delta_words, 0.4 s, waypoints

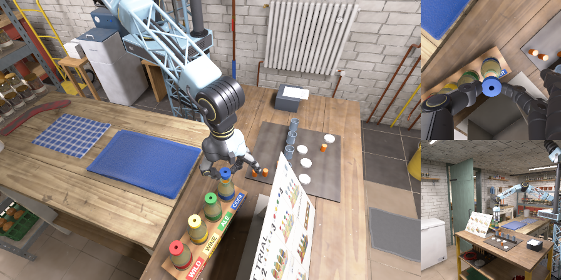R -3 591 402, 0 100 0, 94 0 35, 27, tips 0 -25 175, 30 95 176, 0 25 177, -30 97 176. Base. Camera 776, -6 74 67, 100 8 0

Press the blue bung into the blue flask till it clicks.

R left 1 down 21 near 1 cw 1 close 14t500524490i500500500m500463483r500500500 B500500500
